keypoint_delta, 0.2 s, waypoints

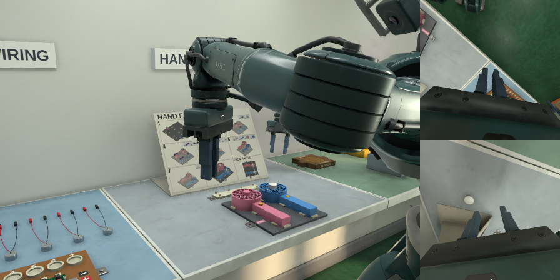R 287 323 1312, -11 97 -19, 88 0 -48, 44. L 0 184 580, -1 100 0, -45 0 -89, 12. Base. Camera 417, 0 21 98, 100 -1 0

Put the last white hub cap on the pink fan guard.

R481508512496500521475500494 L500500500 B500500500
